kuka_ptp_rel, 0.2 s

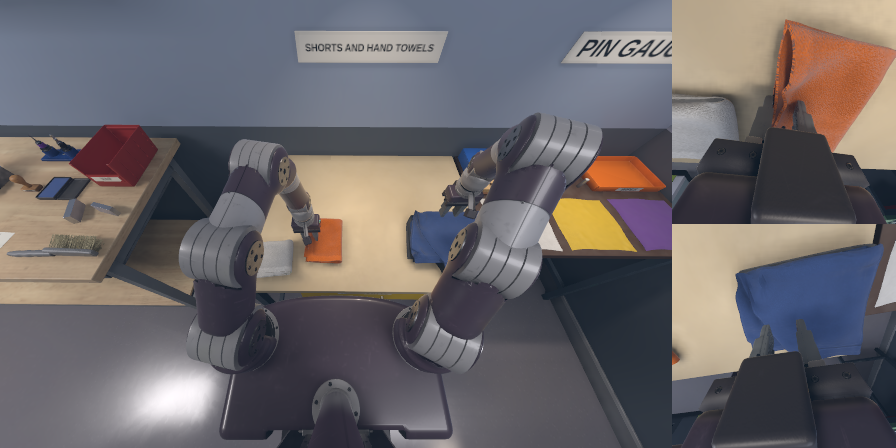R joints 27 36 5 100 0 34 -27, 452 -388 969, 7 -4 -100, 1 -100 4, 34. L joints -12 38 32 92 14 17 -2, 430 94 834, 1 -7 -100, -1 -100 7, 31. Torso joints 734. Base. Head 0 58. Camera 12 -2 1596, 53 0 -85, 0 -100 0

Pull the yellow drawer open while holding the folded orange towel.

R: PTP_REL {A1 0.03, A2 0.02, A3 0.00, A4 -0.02, A5 0.03, A6 0.00, A7 -0.05}
L: PTP_REL {A1 2.00, A2 -0.91, A3 0.89, A4 0.53, A5 0.91, A6 -0.78, A7 -2.99}
L: GRIP(27.7)
